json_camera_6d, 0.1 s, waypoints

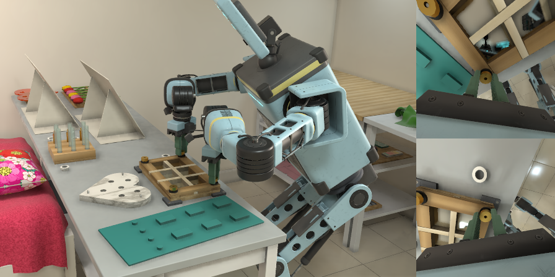R -98 44 1849, -4 94 34, 58 -25 77, 24. L 19 128 1634, -3 94 34, 36 -31 88, 24. Base. Camera 727, 3 -94 -34
{"right": {"position": [-0.098, 0.044, 1.849], "rotation": [-0.812, -0.223, 0.539, 0.582, -0.254, 0.773], "gripper": 0.024}, "left": {"position": [0.019, 0.128, 1.634], "rotation": [-0.931, -0.146, 0.334, 0.364, -0.306, 0.880], "gripper": 0.024}, "base": [0.000, 0.000, 0.000]}

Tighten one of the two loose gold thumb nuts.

{"right": {"position": [-0.098, 0.044, 1.849], "rotation": [-0.303, -0.325, 0.896, 0.952, -0.067, 0.298], "gripper": 0.019}, "left": {"position": [0.019, 0.127, 1.635], "rotation": [-0.523, -0.305, 0.796, 0.852, -0.159, 0.499], "gripper": 0.018}, "base": [0.001, 0.000, 0.000]}
